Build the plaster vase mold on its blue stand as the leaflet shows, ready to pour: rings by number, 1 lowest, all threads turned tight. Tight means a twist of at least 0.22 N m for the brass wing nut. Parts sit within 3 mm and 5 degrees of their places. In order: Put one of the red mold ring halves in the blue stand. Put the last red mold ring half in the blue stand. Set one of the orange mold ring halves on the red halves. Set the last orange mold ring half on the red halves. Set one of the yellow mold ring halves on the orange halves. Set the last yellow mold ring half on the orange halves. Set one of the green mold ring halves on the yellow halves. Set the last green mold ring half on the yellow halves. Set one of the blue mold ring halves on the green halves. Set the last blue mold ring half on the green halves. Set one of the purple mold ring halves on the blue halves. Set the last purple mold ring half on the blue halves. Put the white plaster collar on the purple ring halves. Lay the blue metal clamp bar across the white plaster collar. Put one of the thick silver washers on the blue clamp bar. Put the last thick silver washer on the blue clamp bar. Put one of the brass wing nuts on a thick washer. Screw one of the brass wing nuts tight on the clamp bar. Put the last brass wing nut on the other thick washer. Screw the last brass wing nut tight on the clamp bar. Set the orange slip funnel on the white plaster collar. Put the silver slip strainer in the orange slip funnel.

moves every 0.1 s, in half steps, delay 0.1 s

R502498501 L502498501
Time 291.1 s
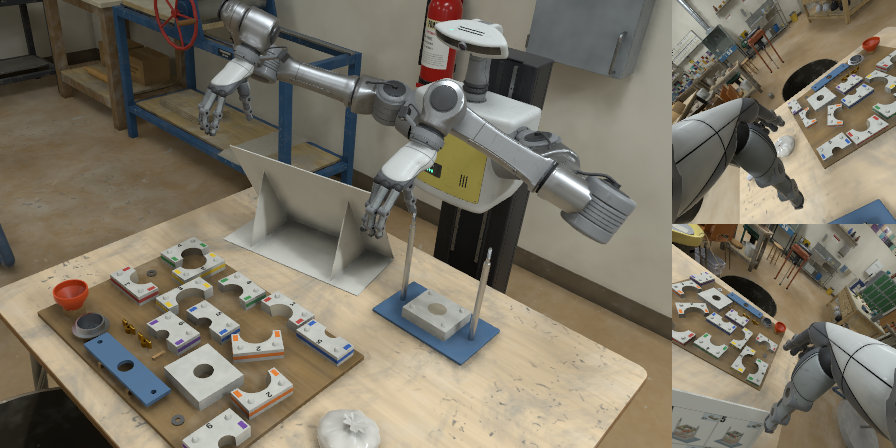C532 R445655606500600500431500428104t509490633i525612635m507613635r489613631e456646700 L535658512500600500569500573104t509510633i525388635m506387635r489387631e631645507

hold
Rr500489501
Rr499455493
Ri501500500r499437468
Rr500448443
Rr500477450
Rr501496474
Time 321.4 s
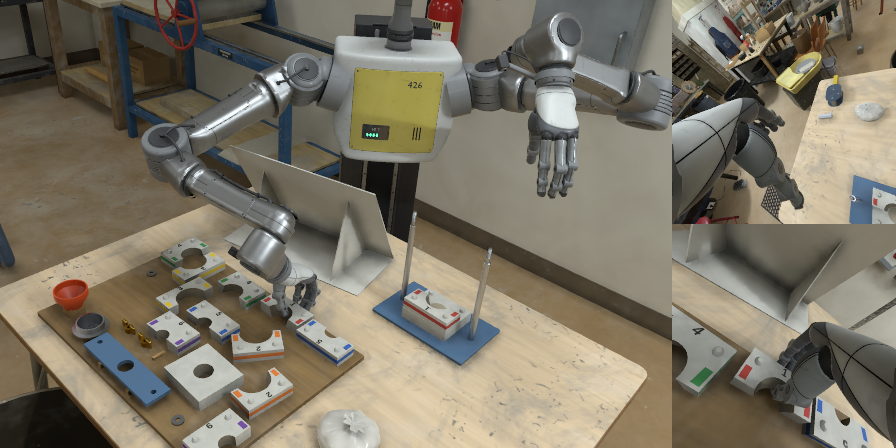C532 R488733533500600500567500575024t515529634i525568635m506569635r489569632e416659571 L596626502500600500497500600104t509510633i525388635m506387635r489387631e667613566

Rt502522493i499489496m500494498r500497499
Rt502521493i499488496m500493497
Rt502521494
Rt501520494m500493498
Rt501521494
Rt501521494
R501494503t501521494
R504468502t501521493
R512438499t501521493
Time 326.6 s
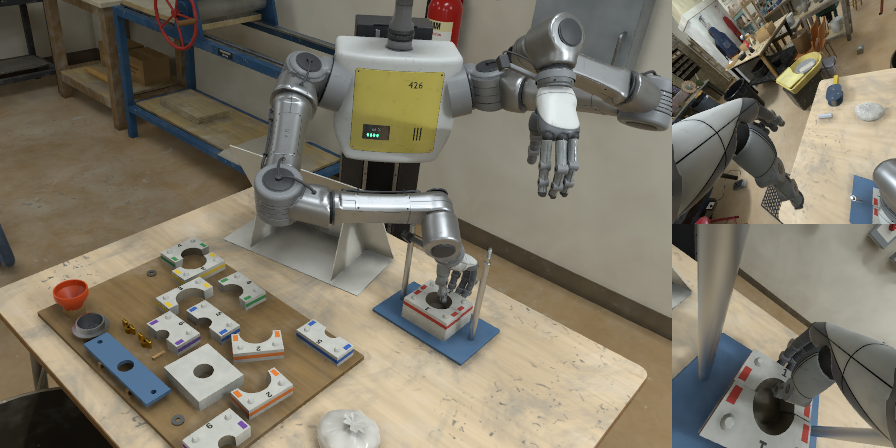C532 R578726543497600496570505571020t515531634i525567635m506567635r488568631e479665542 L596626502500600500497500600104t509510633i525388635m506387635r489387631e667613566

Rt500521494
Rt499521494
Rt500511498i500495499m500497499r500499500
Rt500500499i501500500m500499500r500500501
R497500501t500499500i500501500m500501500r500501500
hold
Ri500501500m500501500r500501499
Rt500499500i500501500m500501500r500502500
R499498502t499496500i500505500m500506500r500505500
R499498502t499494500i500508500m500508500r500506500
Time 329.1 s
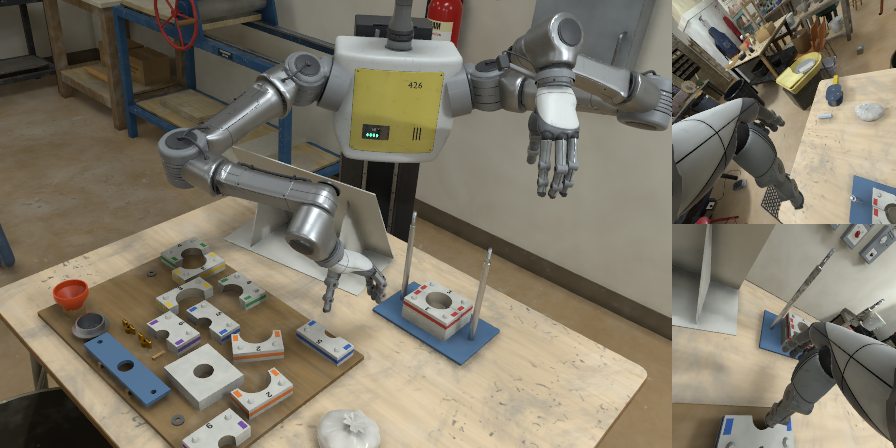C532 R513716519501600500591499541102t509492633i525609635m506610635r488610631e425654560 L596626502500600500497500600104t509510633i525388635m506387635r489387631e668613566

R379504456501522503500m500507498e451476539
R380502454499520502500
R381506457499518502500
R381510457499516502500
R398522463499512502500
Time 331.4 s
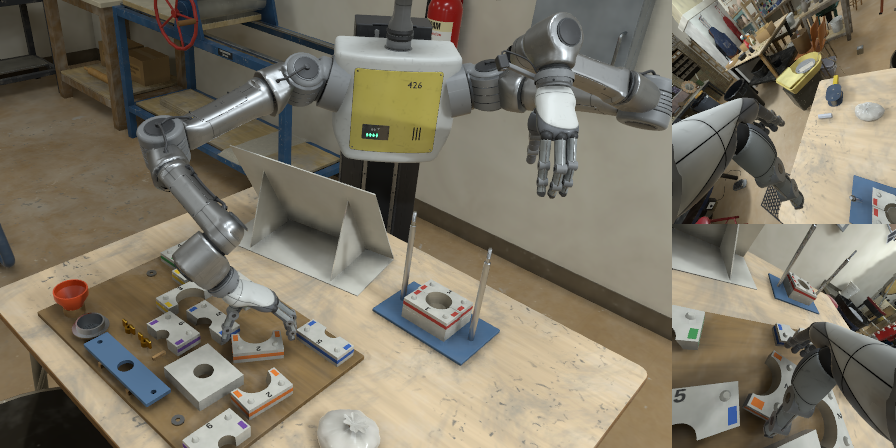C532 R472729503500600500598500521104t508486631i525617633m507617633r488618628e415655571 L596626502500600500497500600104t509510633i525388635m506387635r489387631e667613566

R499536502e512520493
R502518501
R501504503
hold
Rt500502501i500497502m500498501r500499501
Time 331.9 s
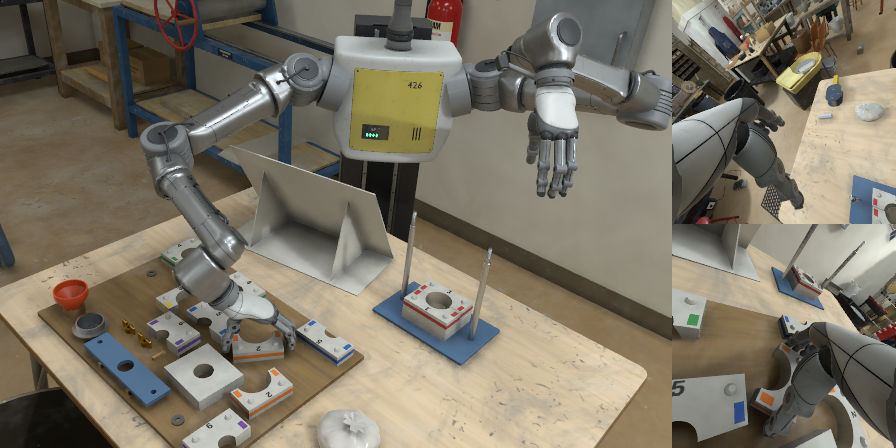C532 R472734503500600500598500521104t508486631i525617633m507617633r488618628e416657571 L596626502500600500497500600104t509510633i525388635m506387635r489387631e667613566

Rt501505503i500494503m500494502r500496503
Ri500493503r500495503
Rt501505502i500497501m500495501r500494502
Rt500499500i500499500m500496500r500494500
Rm500494500
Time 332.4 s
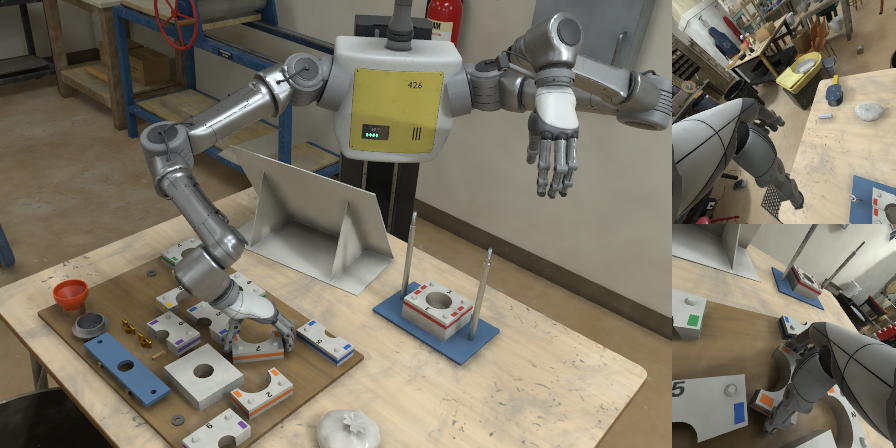C532 R472734503500600500598500521104t508488632i525613634m506610635r488611632e416657571 L596626502500600500497500600104t509510633i525388635m506387635r489387631e667613566

Rm500494500r500496500
Rm500494501r500495500
Rt501508502i500499500m500499500
Rt501513504i500497501m500499500
Rt501513504
Rt500512503m500498500
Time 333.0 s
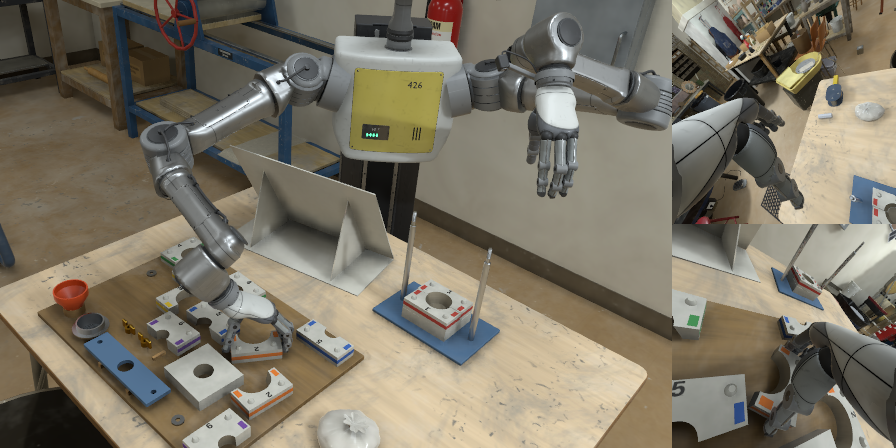C532 R472733503500600500598500521104t508486632i525611635m506607635r488606631e416657571 L596626502500600500497500600104t509510633i525388635m506387635r489387631e667613566

Rt500513504
Rt500513503i499496501m500496500r500497501
Rt500514503i499495501
R503496504t500517504
R505468503t500516505i500497501m500497500r500498500
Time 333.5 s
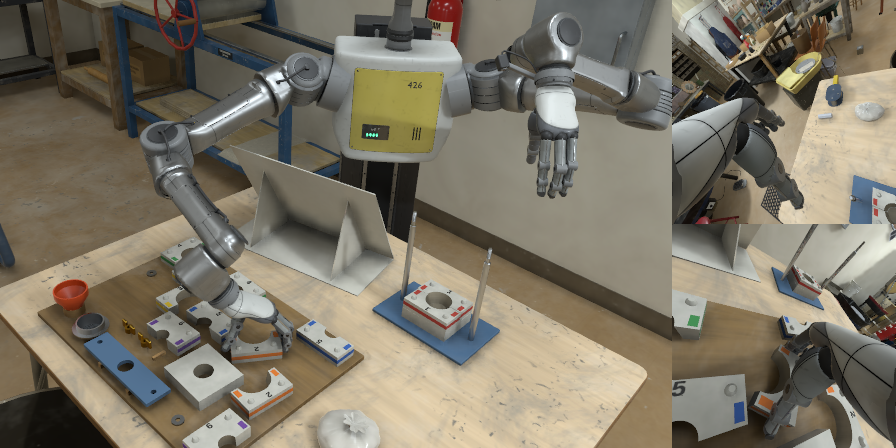C532 R472733503500600500598500521104t508486631i525610635m506606635r488606631e416657571 L596626502500600500497500600104t509510633i525388635m506387635r489387631e667613566

R515438505t500512504i500499500m500498500r500499500
R550432515500494500500t500509503r500498500
R588448529500488500500t499503501i500499500m500499500
R612466534500484500500t499503501m500498501e532498464
R595480528500486500500t497476490i501505498m500496500r500497500e531498468
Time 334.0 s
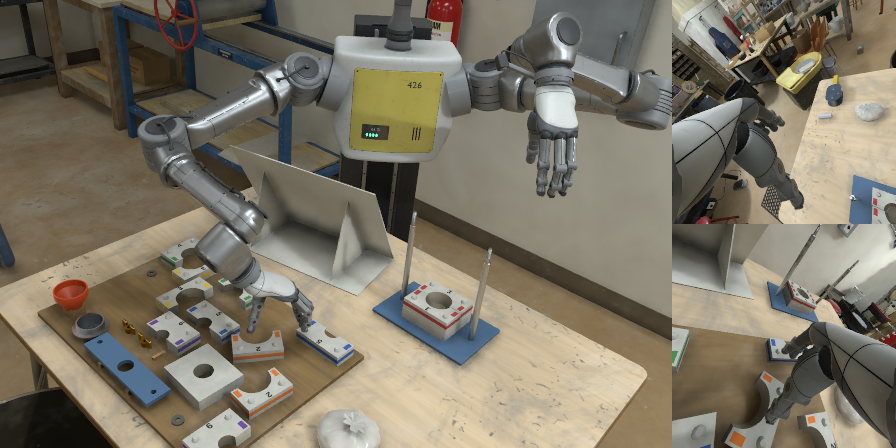C532 R488720507499600500596501528088t510499635i524603638m506604635r488604631e417652567 L596626502500600500497500600104t509510633i525388635m506387635r489387631e667613566

R551492513t497479491i501505498m500495500r500495500e520504481
R513498506t499488494m500495500
Rt499494497i500504498m500495500r500495500
Rm500495500r500495500
Rt499495498i500505498m500495500r500495500
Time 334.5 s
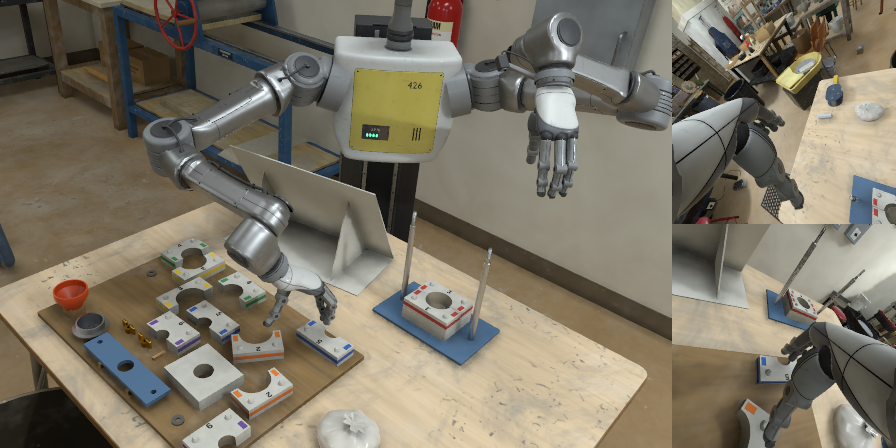C532 R494719509500600500595500531104t507477627i524603637m506596635r488597631e419652565 L596626502500600500497500600104t509510633i525388635m506387635r489387631e667613566

Ri500509497m500495500r500495500
Rm500495500r500495500
R501498503m500509500r500514500
Rt501509504i500506497m500521499r500521498
Rt501509505i500506497m500520499r500519497
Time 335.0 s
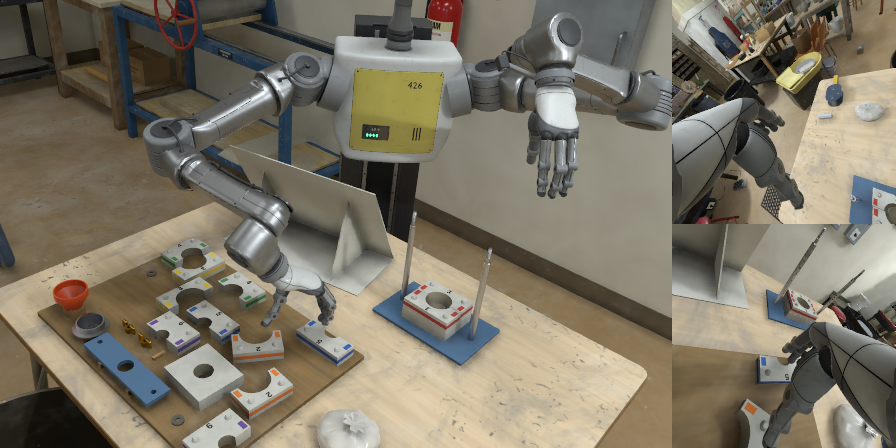C532 R494719509500600500595500531104t507477627i524607636m506602636r488606631e419653565 L596626502500600500497500600104t509510633i525388635m506387635r489387631e667613566

Rm500516497r500512497
Rt501504501i501506497m500508498r500506499
Ri501506497
Ri501506497
Ri500506497
Ri500506497
R499496502i500506497
Ri501506497
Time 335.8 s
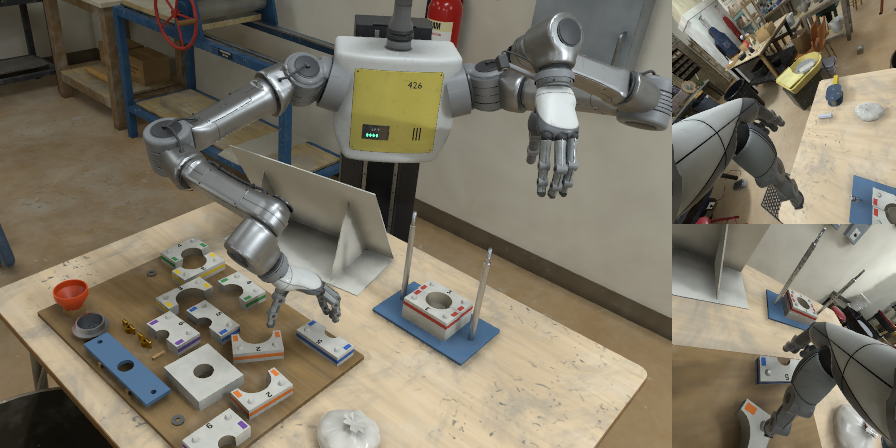C532 R494719509500600500595500531104t508486631i524611635m506617633r488618629e419652565 L596626502500600500497500600104t509510633i525388635m506387635r489387631e667613566

R499498502i501506497
hold
hold
hold
R474504494500504500500
R446512488500506500500
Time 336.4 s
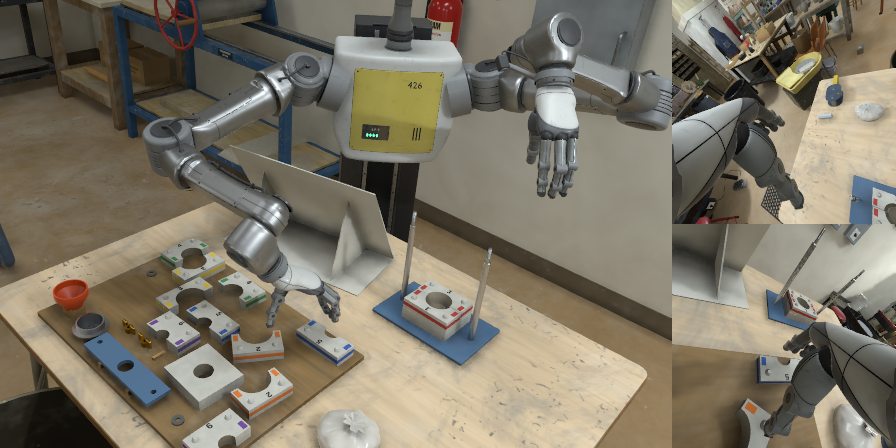C532 R492720508500600500595500530104t508486631i525612635m506617633r488618629e418653566 L596626502500600500497500600104t509510633i525388635m506387635r489387631e667613566

R423518481500510500500
R415522477500512500500
R424518477500510500500
R442514486500506500500
R470504493499504502500
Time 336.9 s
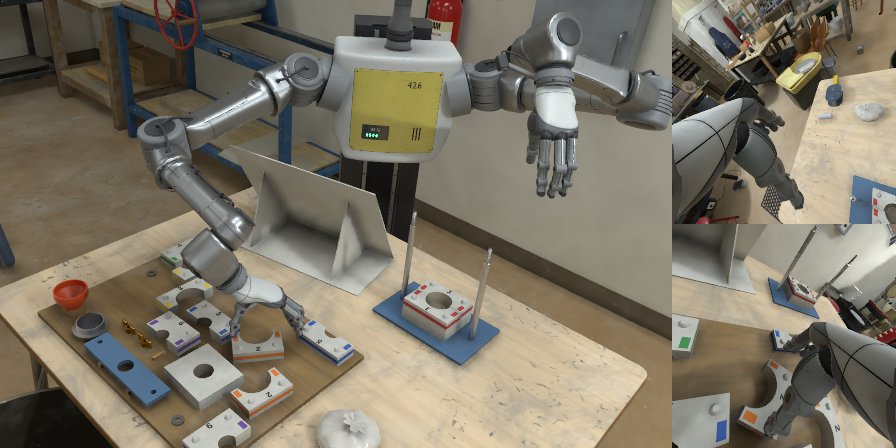C532 R473725503501600500597499522104t508486631i525612635m506617633r488618629e414654571 L596626502500600500497500600104t509510633i525388635m506387635r489387631e667613566

R490500498
hold
hold
R501518503e508506493
R501536503e512518493
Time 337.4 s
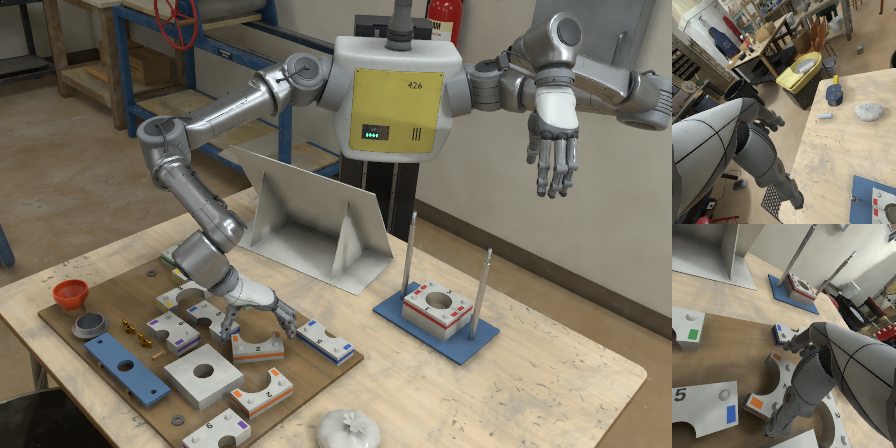C532 R472726502500600500598500521104t508486631i525612635m506617633r488618629e414654571 L596626502500600500497500600104t509510633i525388635m506387635r489387631e667613566

R501540503e512520493
R501534503
R501520503i500501499
R501506503i500502498
Ri500503498
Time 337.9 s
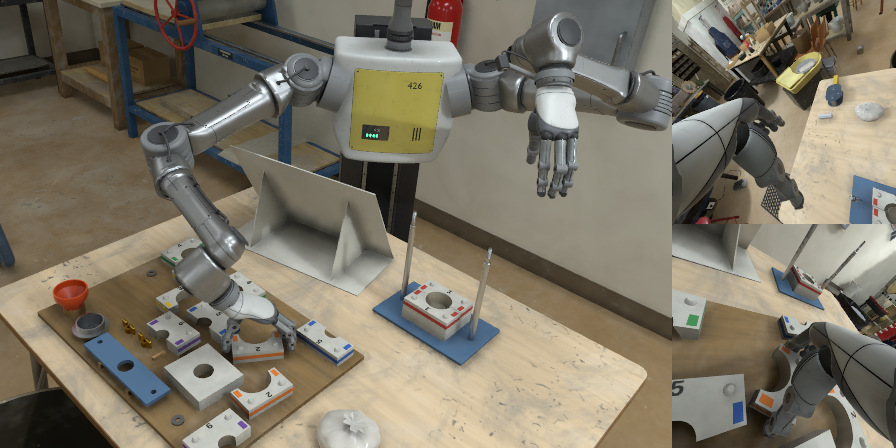C532 R472733503500600500598500521104t508486631i525613635m506617633r488618629e416657570 L596626502500600500497500600104t509510633i525388635m506387635r489387631e667613566

Rt500502501i500501500m500498501r500499501
Rt501505502i501500500m500495502r500495502
Ri500499500m500495502
Rt500504502m500495502r500495501
Rt500498500m500496501
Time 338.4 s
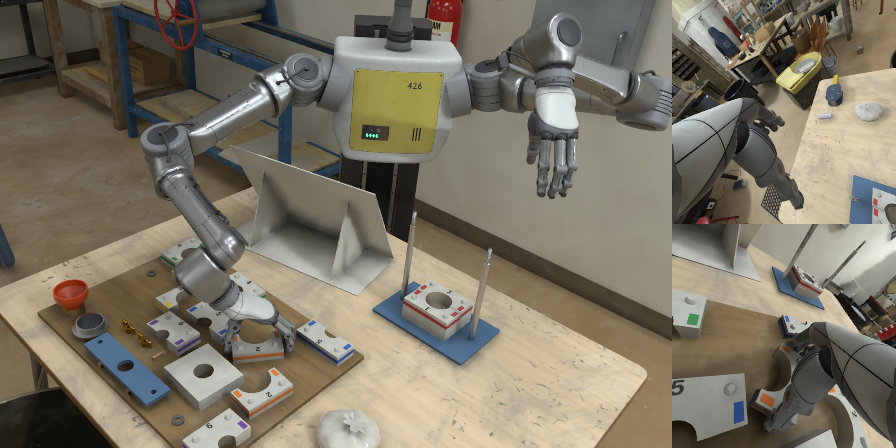C532 R472734503500600500598500521104t509489632i525613634m506612635r488613631e416658570 L596626502500600500497500600104t509510633i525388635m506387635r489387631e667613566

Rt500498499i500501500m500495500r500494501
Rm500496500r500493501
Rm500501500r500497500
Rt500510503i500495501m500499500
Rt500519504i500491502m500497500r500498500
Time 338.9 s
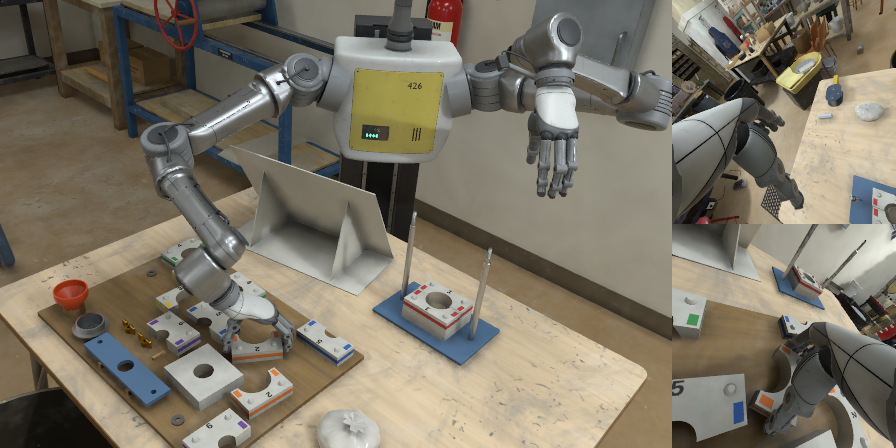C532 R472734503500600500598500521104t509488632i525613635m506609635r488607631e416658570 L596626502500600500497500600104t509510633i525388635m506387635r489387631e667613566

Rt500525505i500488503m500494501r500496501
Rt500522504i500491503m500493501r500494501
Rt500525503i499487503m500489500
Rt500525503r500495501
Rt500525504
R502494501t500526504
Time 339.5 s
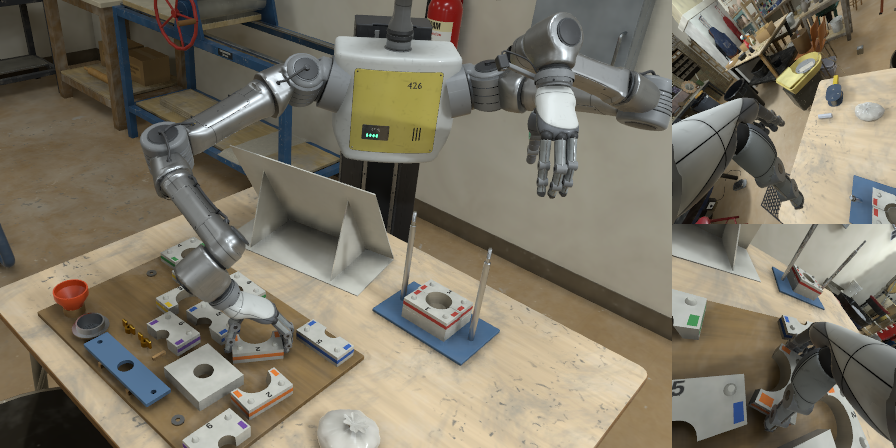C532 R472734503500600500598500521101t509491633i525609636m506607636r488607631e416657570 L596626502500600500497500600104t509510633i525388635m506387635r489387631e667613566

R505468503t500526504i500489503
R514438507500498500500t500527504m500491500
R550432517500494500500t500526504
R589446527500488500500t500526504i499487503
R613464532500484500500t500526504e532496466
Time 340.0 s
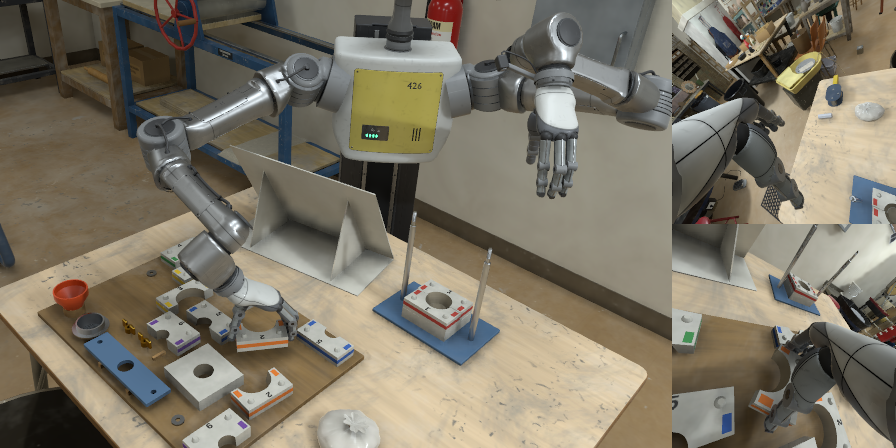C532 R479723505500600500597500524103t509490633i525611636m506607636r488607631e416653569 L596626502500600500497500600104t509510633i525388635m506387635r489387631e667613566

R617476533500482500500t500526504e542500458
R619482534501480498500t500526504e550508455
R618484536501478498500t500526504e555512455
R616482535499478497500t500526504r501496501e563512452
R617482533498476499500t500526504e570512451
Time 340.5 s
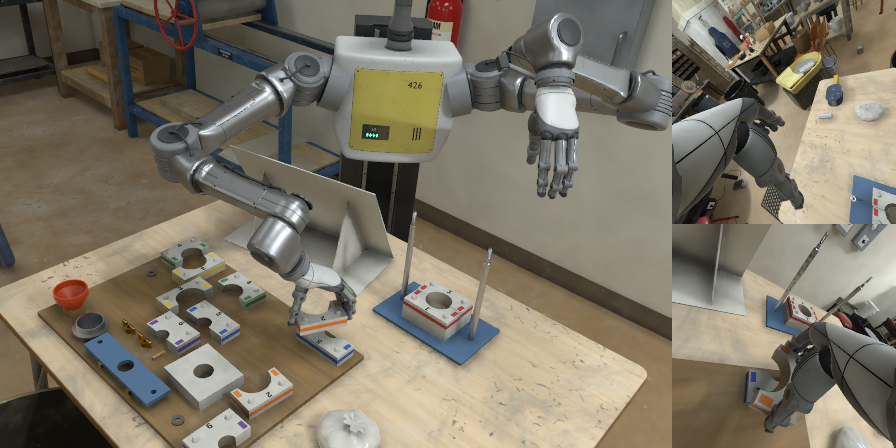C532 R510718513499600500591500541102t509490633i525610636m506607636r488607631e428654558 L596626502500600500497500600104t509510633i525388635m506387635r489387631e667613566

R619482534500476500500t500526504e580510449
R618484536501476498500t500526504e585510452
R616482535501476498500t500526504r500497500e590506454
R614482534498478499500t500526504
R617482533498480499500t500526503
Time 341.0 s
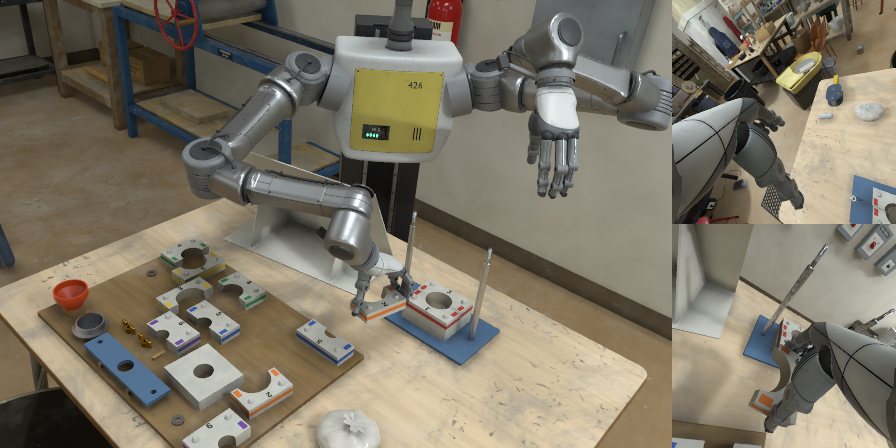C532 R541714521499600500580500560102t509490633i525610636m506607636r489608632e450655545 L596626502500600500497500600104t509510633i525388635m506387635r489387631e667613566

R616484535499480497500t500526503r500496501
R614486534501482498500t500526503r500495501
R610492535501486498500t500525503e605500479
R585506527498490499500t500525504i498487503
R555520520t500525504
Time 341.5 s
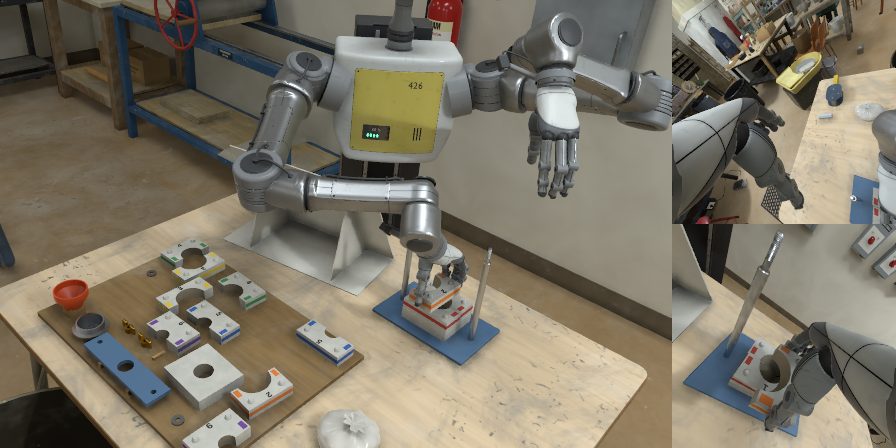C532 R571712530499600501569500572102t509491633i525610636m506607636r489608632e476656539 L597626502500600500497500600104t509510633i525388635m506387635r489387631e667613566

R524516509499498497500t500525504
Rt500525504i499487503r500496500
Rt500525503
R496498503t500526503
Rt500525503r501495501
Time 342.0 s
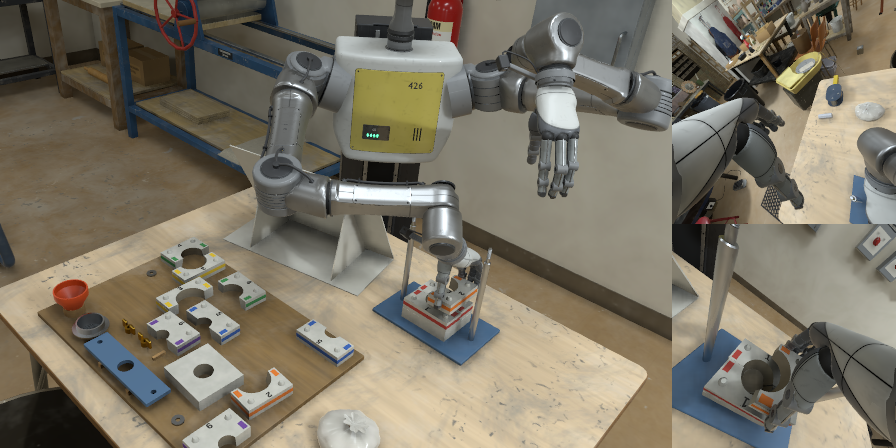C532 R576714531500600500568500573102t509490633i525610636m506607636r488607631e479658539 L596626502500600500497500600104t509510633i525388635m506387635r489387631e667613566

Rt499525503
Rt499525503
R495498502t499525503
Rt499525503
Rt499525503
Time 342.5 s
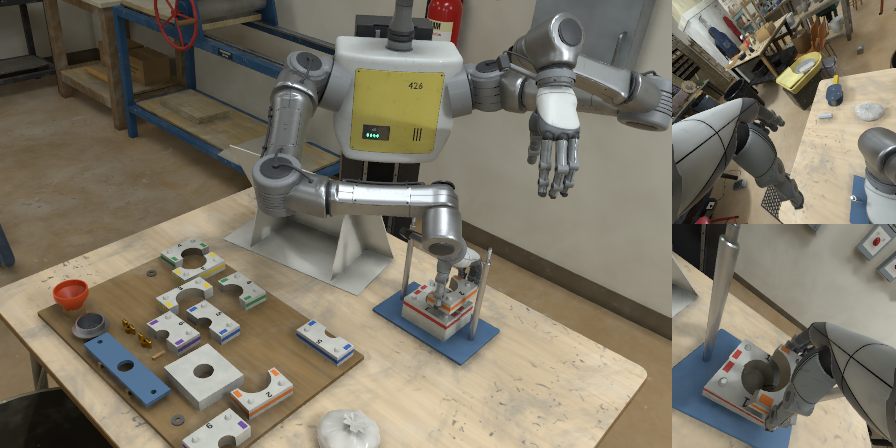C532 R575715531500600500568500573102t509491633i525610636m506607636r489607631e479658539 L597626502500600500497500600104t509510633i525388635m506387635r489387631e667613566

Rt499525503
Rt499525503
R499502502t499525503m501490500
R499510502503500504500t499525503
R499516502t499525503
R499516502501500503500t499525503
R499514502t499525503r500496501
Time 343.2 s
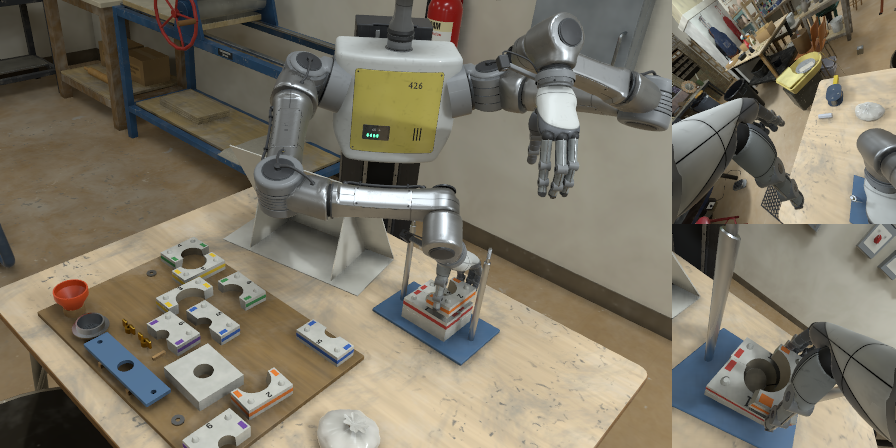C532 R576717531498600502568500573102t509491633i525610636m507607636r489607631e481660540 L597626502500600500497500600104t509510633i525388635m506387635r489387631e667613566

R499514502t499525503
R499510502t499524503
Rt499524503i498488502
Rt499524503
Rt499525503
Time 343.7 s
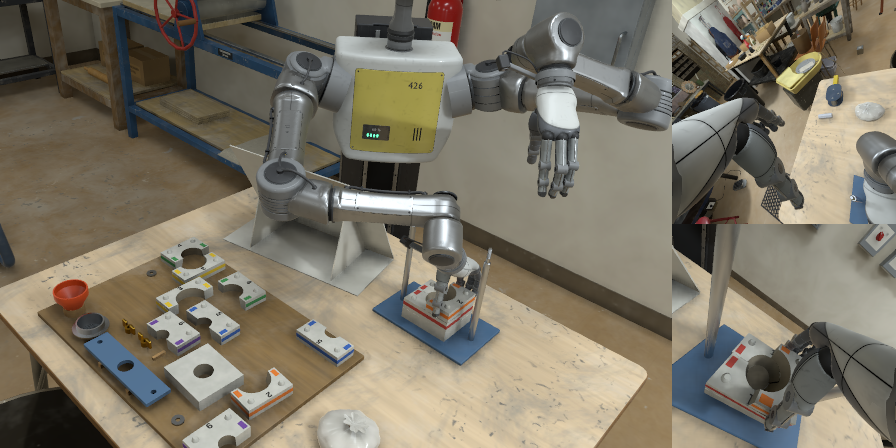C532 R576720531498600502568500573101t509491633i525609636m507607636r489607632e481661540 L596626502500600500497500600104t509510633i525388635m506387635r489387631e667613566

R496500503t499525503i499490502
Rt499512502i500495501m500495500r500498500
Rt500499500i500500501m500499500r500499500
R499498502i500501500m500501500r500501500
hold
Rt500501500i499500500m500501500r500501500
Rt500501500m500501500r500502500
Rt500497499i500504498m500505499r500505499
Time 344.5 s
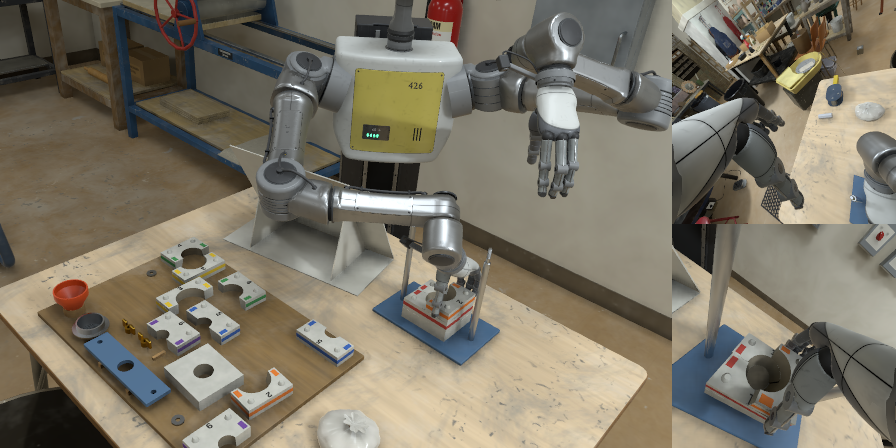C532 R576720531498600502568500573104t509488632i524611635m507609635r489609632e481661540 L596626502500600500497500600104t509510633i525388635m506387635r489387631e667613566

Rt500496498i500506497m500507498r500507498
Rt500497499
R496486503t500500499i500502499
R495454502497500496500t500502501
R486426493495508496500t500503501i500498501m500499500e470462493
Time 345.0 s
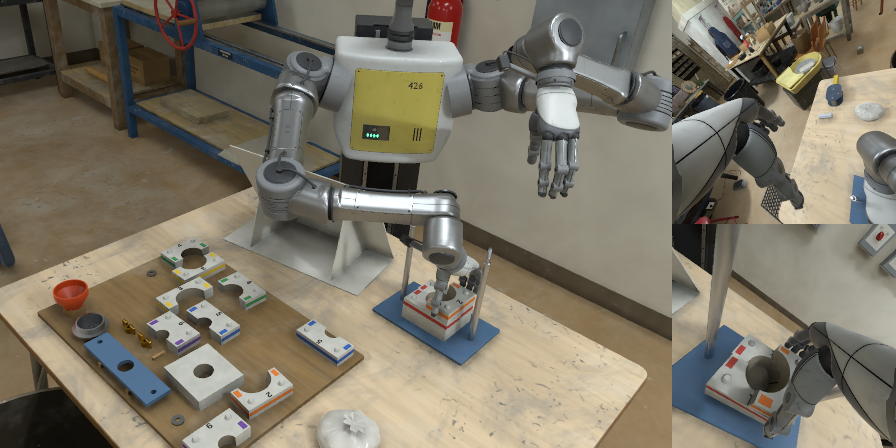C532 R575716531499600501568500573104t508486631i525617632m507616633r489616630e480659540 L597626502500600500497500600104t509510633i525388635m506387635r489387631e667613566

R462416477497528496500t500505501e441454494
R440422463501548498500t500501500i501500500e415456502
R429434458503558499500t500501500i500499500r500499500
R428444455500562500500t500507501i500496501m500498500
R428458455500566500500t500514503i499493502m500496501
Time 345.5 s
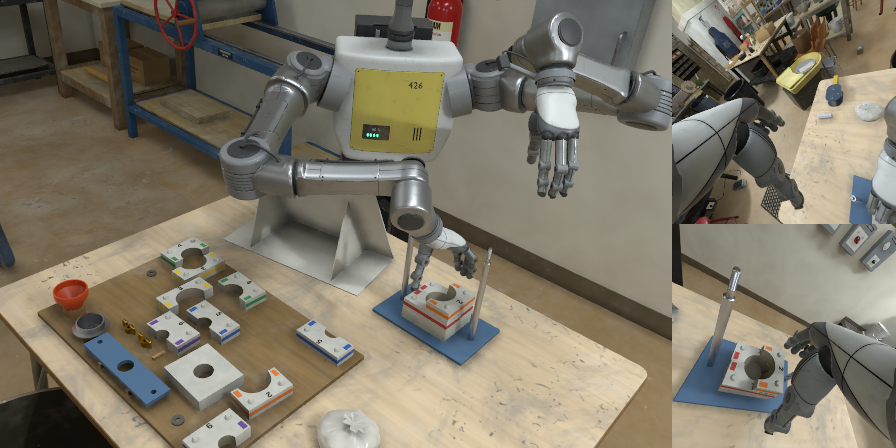C532 R561698522500600500592500539104t509491632i525614633m507615633r489615630e459648541 L596626502500600500497500600104t509510633i525388635m506387635r489387631e667613566

R430468456500568500500t499513503i500493502
R429478458500568500500t499495500i500500501m500500501r500499501
R429488458500568500500t498487498i501506499m500503500r500500501
R430498456500570500500
R432504457500570500500i500503499r500501500
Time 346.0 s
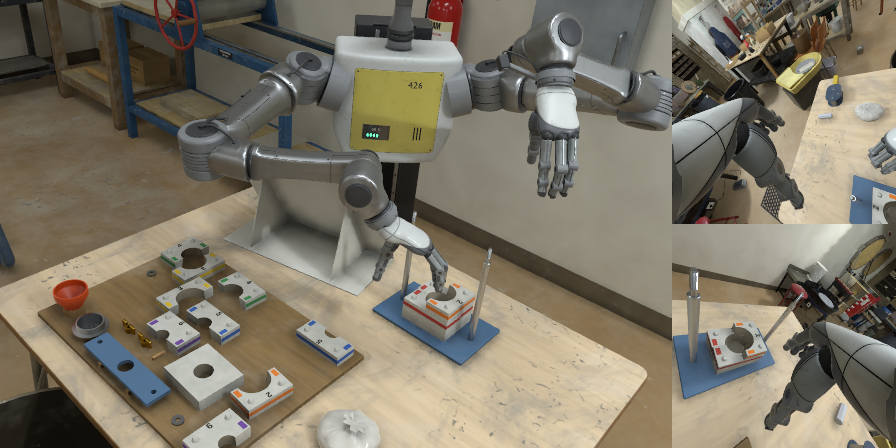C532 R543693509500600500597500477104t509488633i525614634m507614634r489615631e438644549 L596626502500600500497500600104t509510633i525388635m506387635r489387631e668613566

R436510458500570500500
R437514461498572499500
R437518461497572501500
R437522459499572502500
R439524460499572502500
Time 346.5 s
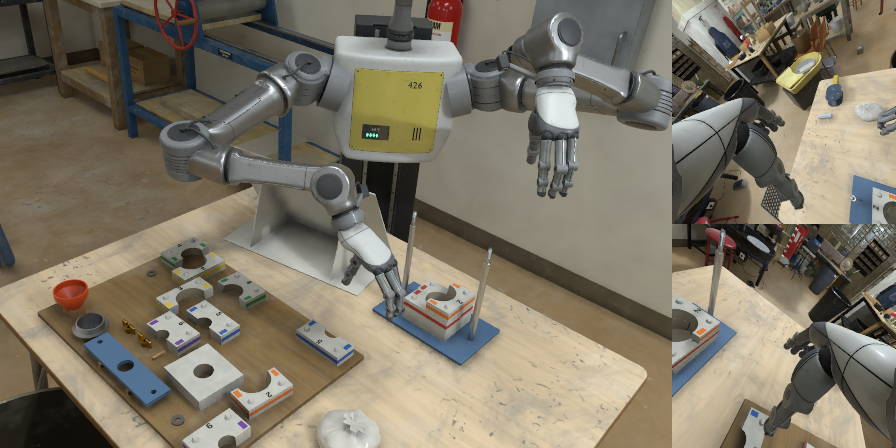C532 R526697498500600500564500423104t508487632i525615634m507615634r489616630e430651556 L596626502500600500497500600104t509510633i525388635m506387635r489387631e667613566

R439526460499572502500
R439528460499572502500e508528502
R437530459499572502500
R437530461499570502500
R435530460501570503500
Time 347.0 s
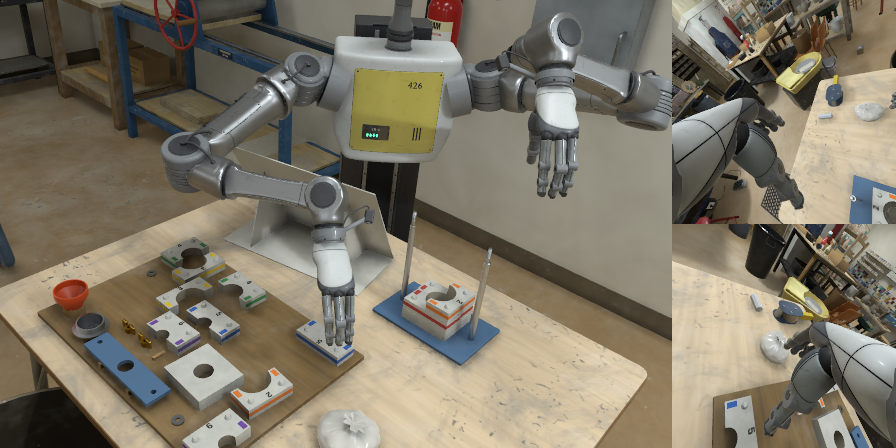C532 R510704487501600500504500400104t508487632i525615634m507615634r489616630e430659558 L596626502500600500497500600104t509510633i525388635m506387635r489387631e667613566

R434530457501570503500
R433532455499568502500
R429534453498566504500e533522487
R426538451500564504500e534516485
R424544450501560503500e538520485
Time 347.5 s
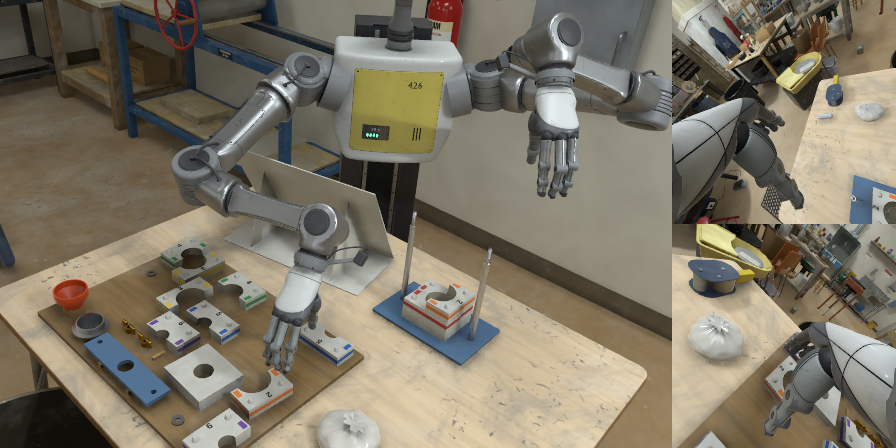C532 R491712475501600500446500416104t508487632i525615634m507615634r489616630e437665555 L596626502500600500497500600104t509510633i525388635m506387635r489387631e667613566

R430552456501548503500e536522489
R452560471501530503500e529524494
R475552488499514502500
R490530498
hold
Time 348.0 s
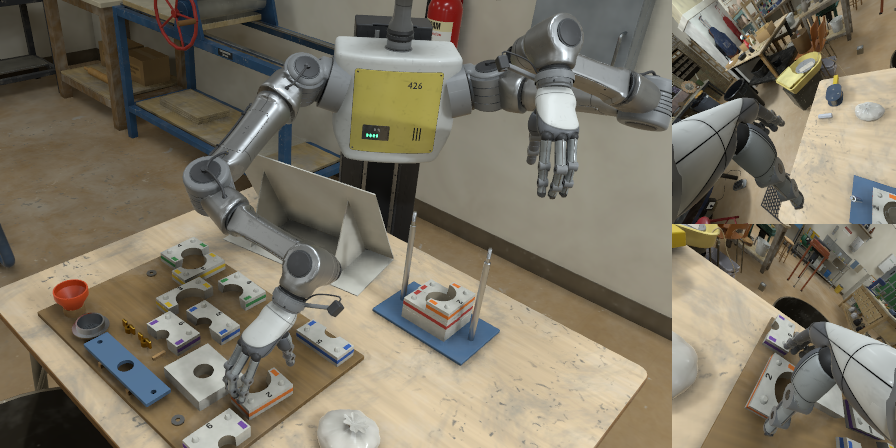C532 R480725467500600500427500432104t508487632i525615634m507615634r489616630e442670555 L596626502500600500497500600104t509510633i525388635m506387635r489387631e667613566

hold
hold
R501500503
hold
R503500504
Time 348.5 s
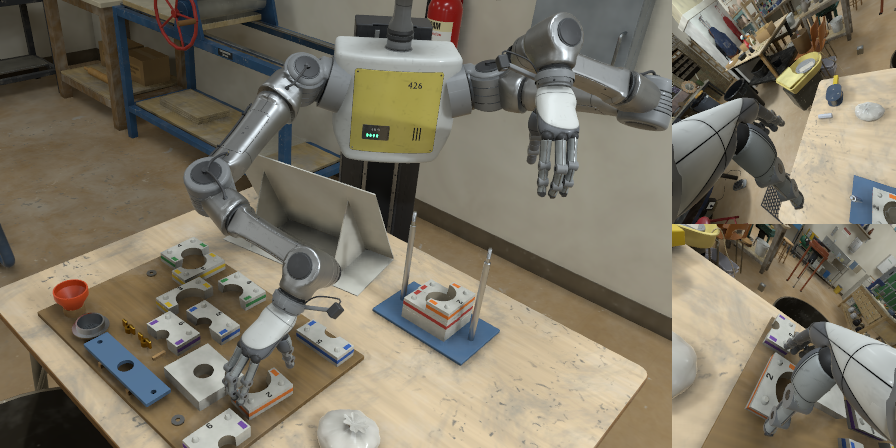C532 R480725467500600500427500432104t508487632i525615634m507615634r489616630e442670555 L596626502500600500497500600104t509510633i525388635m506387635r489387631e667613566

hold
hold
hold
R499516502
R499536502
